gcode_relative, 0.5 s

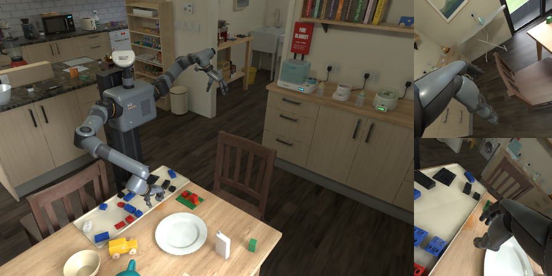R 581 -309 90, -1 1 -100, -5 100 1, 43, tips 16 17 123, 26 77 125, 6 76 124, -13 40 66. L 432 378 432, 1 0 -100, -97 -26 -1, 96, tips 17 13 122, 29 -106 123, 6 -107 125, -18 -107 121. Base. Camera 1450 -943 1106, -54 66 -52, 77 64 0

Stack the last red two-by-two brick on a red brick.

T1 G91 G1 X-42.9 Y-91.5 Z-19.7 A0.1 B-0.3 C0.4 S43.8
